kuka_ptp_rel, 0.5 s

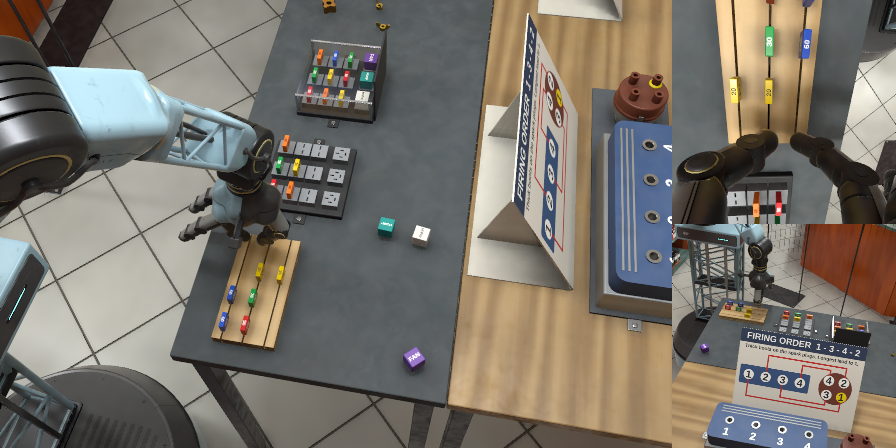R joints -19 43 34 116 -35 34 -106, 440 419 87, -8 0 -100, -100 -4 8, 11, tips 0 -18 176, 30 119 162, 0 16 178, -30 119 162. Torso joints 551. Camera 795 -154 1177, -17 49 -85, 97 24 -5

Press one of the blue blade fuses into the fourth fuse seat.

PTP_REL {A1 3.67, A2 -3.75, A3 -3.84, A4 10.07, A5 -2.10, A6 -7.68, A7 -1.80}
GRIP(13.0)
SET_index({index_x 0.0, index_y 1.3, index_z -1.1})
SET_ring({ring_x 0.0, ring_y 2.7, ring_z -2.4})
